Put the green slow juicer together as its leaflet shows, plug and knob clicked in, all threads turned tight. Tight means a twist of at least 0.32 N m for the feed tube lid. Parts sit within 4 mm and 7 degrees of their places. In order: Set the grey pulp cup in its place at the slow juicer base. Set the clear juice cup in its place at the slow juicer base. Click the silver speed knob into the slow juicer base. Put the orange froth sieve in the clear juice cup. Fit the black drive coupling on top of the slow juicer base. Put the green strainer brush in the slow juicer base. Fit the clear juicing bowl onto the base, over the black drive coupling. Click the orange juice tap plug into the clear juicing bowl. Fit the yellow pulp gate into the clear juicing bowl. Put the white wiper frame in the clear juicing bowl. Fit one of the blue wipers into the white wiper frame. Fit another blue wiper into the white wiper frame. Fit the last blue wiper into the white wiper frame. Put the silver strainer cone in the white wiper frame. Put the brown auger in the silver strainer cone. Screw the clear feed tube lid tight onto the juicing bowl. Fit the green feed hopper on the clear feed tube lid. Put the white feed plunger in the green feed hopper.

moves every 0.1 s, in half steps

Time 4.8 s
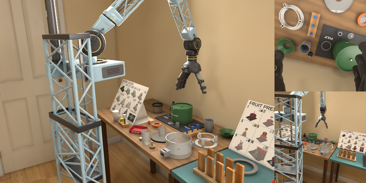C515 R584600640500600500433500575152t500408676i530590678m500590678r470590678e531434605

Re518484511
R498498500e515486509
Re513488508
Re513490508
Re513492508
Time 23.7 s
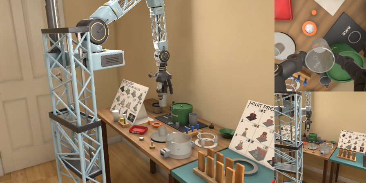C515 R543619679501600503546497589052t500461676i530595677m500536678r470595677e520437662

R561468621500506498500
R561472623502506498500e455518559
R559480625502506498500e463530558
R551514609e486556556
R539564578500502500500
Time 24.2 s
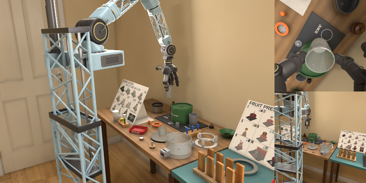C515 R558614710502600503550497587052t500461676i530595677m500536678r470595677e511444676

R524612545
R514632523
R506626511
R504610503
R502586500
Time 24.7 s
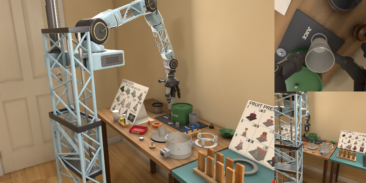C515 R561642717501600502550498586052t500461676i530595677m500536678r470595677e518470685

R500562498
R500536500
hold
hold
hold
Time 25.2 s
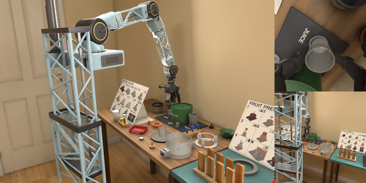C515 R562651717501600503550497586052t500461676i530595677m500536678r470595677e520478686

hold
hold
R500502498
R501504496
R503506494500502498500
R503506496
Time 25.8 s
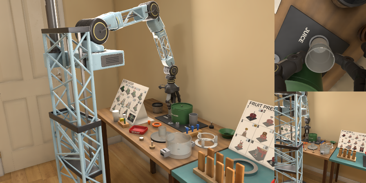C515 R562652717502600503551496586052t500461676i530595677m500536678r470595677e521478685

R500506498
R498508498
R500510498
R500510498
R500508500
